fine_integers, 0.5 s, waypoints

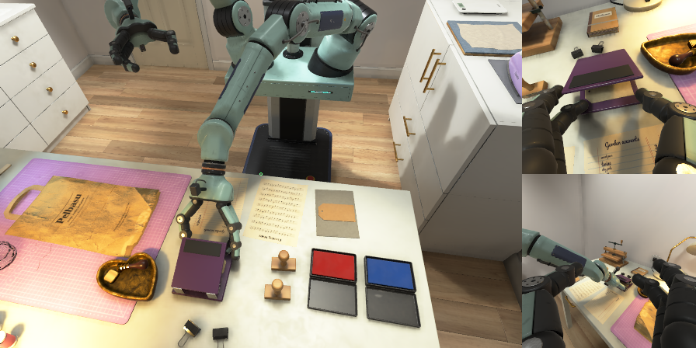R 537 -308 356, 74 67 -7, 67 -74 0, 102, tips 0 -56 177, 15 85 178, -15 53 179. L 884 -116 43, 76 1 -66, -9 -99 -11, 101, tips 0 57 176, 15 -85 178, -15 -49 178. Camera 1194 113 700, -64 -16 -75, -18 98 -5
53728,-30839,35649,-18639,-7127,-17387,10237,0,-5592,17651,1517,8472,17794,-1517,5317,17851,88371,-11614,4269,-27915,1964,-12727,10093,0,5662,17624,1517,-8507,17821,-1517,-4855,17790

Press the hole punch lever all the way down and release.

53785,-30861,35677,-18647,-7121,-17389,10226,0,-5512,17654,1517,8488,17774,-1517,5375,17847,83765,-11468,6269,-27895,1798,-12668,10117,0,5616,17633,1517,-8449,17843,-1517,-4845,17879
